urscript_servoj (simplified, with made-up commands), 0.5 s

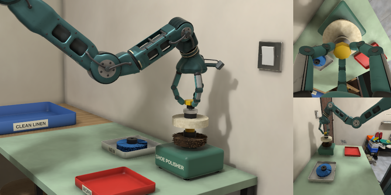R joints -11 43 79 20 -88 153, 620 146 237, 0 -1 -100, -72 -70 0, 37, tips 0 -27 152, 24 14 153, -22 13 152. Torso joints 746. Base. Camera 305 -1165 479, 13 98 -17, 99 -13 1
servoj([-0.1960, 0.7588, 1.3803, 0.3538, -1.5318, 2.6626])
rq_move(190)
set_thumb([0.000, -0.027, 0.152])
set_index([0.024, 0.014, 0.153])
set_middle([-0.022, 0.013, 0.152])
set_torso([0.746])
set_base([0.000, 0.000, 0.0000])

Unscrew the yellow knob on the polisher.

servoj([-0.1375, 0.9598, 0.9571, 0.7344, -1.8621, 1.7595])
rq_move(221)
set_thumb([0.000, -0.005, 0.141])
set_index([-0.004, -0.003, 0.135])
set_middle([0.004, -0.003, 0.135])
set_base([0.000, 0.000, -0.0001])
